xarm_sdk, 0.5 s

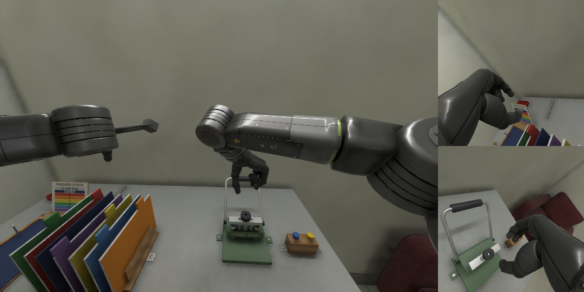R 549 -69 225, 0 0 -100, 47 -88 0, 44, tips 15 17 124, 24 76 125, 6 77 125, -10 40 66, -21 39 60. L 560 334 331, 43 38 -82, -61 -55 -57, 18, tips 15 -24 125, 15 -69 126, 6 -44 74, -10 -40 66, -22 -39 60. Base. Camera 185 3 490, 94 2 -35, 2 -100 0
right.set_servo_cartesian([548.9, -69.3, 224.6, -180.0, 0.0, 28.0])
right.set_gripper_position(393)
right.move_thumb(15.0, 17.1, 124.3)
right.move_index(23.6, 76.3, 125.2)
right.move_middle(5.9, 76.7, 125.3)
right.move_ring(-9.9, 40.4, 66.5)
right.move_little(-21.5, 39.3, 59.8)
left.set_servo_cartesian([560.0, 333.5, 330.6, -145.2, 0.1, -48.3])
left.set_gripper_position(155)
left.move_thumb(15.0, -23.8, 124.5)
left.move_index(15.3, -69.1, 125.5)
left.move_middle(6.3, -43.6, 74.5)
left.move_ring(-10.0, -40.1, 65.8)
left.move_little(-21.7, -39.4, 59.7)
base.move(0.0, 0.0, 0.0)

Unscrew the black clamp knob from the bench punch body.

right.set_servo_cartesian([556.2, -66.6, 178.2, -180.0, 0.2, 27.5])
right.move_thumb(14.7, 17.4, 124.5)
right.move_index(23.5, 76.1, 125.8)
right.move_middle(5.9, 76.8, 125.3)
right.move_ring(-9.9, 40.4, 66.6)
right.move_little(-21.1, 39.2, 59.1)
left.set_servo_cartesian([560.4, 334.9, 329.9, -145.2, 0.1, -48.3])
left.move_thumb(15.2, -23.9, 124.5)
left.move_index(14.7, -69.8, 126.0)
left.move_middle(6.2, -43.6, 74.5)
left.move_ring(-10.1, -40.2, 65.9)
left.move_little(-21.5, -39.5, 59.7)
